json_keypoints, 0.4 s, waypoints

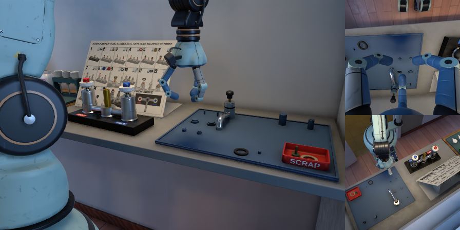R 336 -120 128, 0 1 -100, 52 85 1, 46, tips 0 -31 132, 27 15 133, -27 16 133. Base. Camera -257 -404 308, 83 46 -32, 48 -88 -2
{"arm": {"points": [335.8, -121.5, 248.4, 318.6, -148.1, 128.0, 353.0, -91.5, 128.8], "thumb": [0.0, -30.8, 132.3], "index": [26.9, 15.4, 132.6], "middle": [-27.3, 15.9, 132.7]}, "base": [0.0, 0.0, 0.000]}

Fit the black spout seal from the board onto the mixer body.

{"arm": {"points": [328.8, -273.0, 197.1, 311.6, -301.1, 77.0, 346.1, -244.4, 77.2], "thumb": [0.0, -31.1, 132.3], "index": [27.4, 15.8, 132.5], "middle": [-28.0, 15.7, 132.9]}, "base": [-0.1, 0.0, 0.000]}
